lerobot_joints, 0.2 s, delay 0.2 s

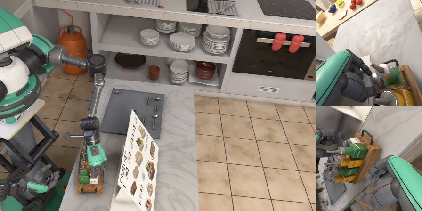R joints -51 67 23 125 121 -37 51, 322 -194 140, -2 100 -7, 68 -4 -74, 30, tips 15 24 125, 21 70 125, 4 69 125, -12 70 122, -28 72 109. L joints 89 14 -102 88 67 -45 34, 481 -121 124, 0 1 -100, -64 77 1, 13, tips 15 -27 125, 15 -66 125, 6 -43 75, -10 -40 66, -21 -39 59. Torso joints 351. Base. Camera 917 -818 1232, -19 73 -66, 94 32 9
{"right_j1.pos": -50.9, "right_j2.pos": 66.9, "right_j3.pos": 22.7, "right_j4.pos": 125.4, "right_j5.pos": 120.8, "right_j6.pos": -36.9, "right_j7.pos": 51.5, "right_grip.pos": 31, "right_thumb_x.pos": 14.7, "right_thumb_y.pos": 24.2, "right_thumb_z.pos": 124.5, "right_index_x.pos": 21.0, "right_index_y.pos": 69.5, "right_index_z.pos": 125.5, "right_middle_x.pos": 4.1, "right_middle_y.pos": 69.3, "right_middle_z.pos": 125.3, "right_ring_x.pos": -12.4, "right_ring_y.pos": 69.8, "right_ring_z.pos": 121.7, "right_little_x.pos": -27.6, "right_little_y.pos": 72.0, "right_little_z.pos": 109.0, "left_j1.pos": 88.7, "left_j2.pos": 14.4, "left_j3.pos": -101.6, "left_j4.pos": 87.7, "left_j5.pos": 66.9, "left_j6.pos": -45.5, "left_j7.pos": 34.0, "left_grip.pos": 13, "left_thumb_x.pos": 15.3, "left_thumb_y.pos": -27.0, "left_thumb_z.pos": 124.7, "left_index_x.pos": 14.8, "left_index_y.pos": -66.1, "left_index_z.pos": 125.3, "left_middle_x.pos": 6.4, "left_middle_y.pos": -43.5, "left_middle_z.pos": 74.6, "left_ring_x.pos": -9.7, "left_ring_y.pos": -40.4, "left_ring_z.pos": 66.4, "left_little_x.pos": -21.4, "left_little_y.pos": -39.0, "left_little_z.pos": 59.4, "t1.pos": 350.9, "forward.pos": 0.0, "left.pos": 0.0, "turn_left.pos": 0.0}

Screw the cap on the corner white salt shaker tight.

{"right_j1.pos": -50.7, "right_j2.pos": 67.1, "right_j3.pos": 22.6, "right_j4.pos": 125.3, "right_j5.pos": 120.8, "right_j6.pos": -36.9, "right_j7.pos": 51.6, "right_grip.pos": 32, "right_thumb_x.pos": 15.1, "right_thumb_y.pos": 23.7, "right_thumb_z.pos": 124.5, "right_index_x.pos": 20.9, "right_index_y.pos": 69.5, "right_index_z.pos": 125.5, "right_middle_x.pos": 4.1, "right_middle_y.pos": 69.2, "right_middle_z.pos": 125.4, "right_ring_x.pos": -12.5, "right_ring_y.pos": 69.8, "right_ring_z.pos": 121.8, "right_little_x.pos": -27.5, "right_little_y.pos": 71.4, "right_little_z.pos": 108.9, "left_j1.pos": 81.2, "left_j2.pos": 12.2, "left_j3.pos": -91.6, "left_j4.pos": 72.0, "left_j5.pos": 101.3, "left_j6.pos": -51.3, "left_j7.pos": -35.0, "left_grip.pos": 13, "left_thumb_x.pos": 14.4, "left_thumb_y.pos": -27.1, "left_thumb_z.pos": 125.1, "left_index_x.pos": 14.9, "left_index_y.pos": -65.0, "left_index_z.pos": 125.2, "left_middle_x.pos": 6.3, "left_middle_y.pos": -43.2, "left_middle_z.pos": 74.6, "left_ring_x.pos": -9.8, "left_ring_y.pos": -40.5, "left_ring_z.pos": 66.6, "left_little_x.pos": -21.3, "left_little_y.pos": -39.1, "left_little_z.pos": 59.4, "t1.pos": 350.6, "forward.pos": 0.0, "left.pos": 0.1, "turn_left.pos": 0.0}
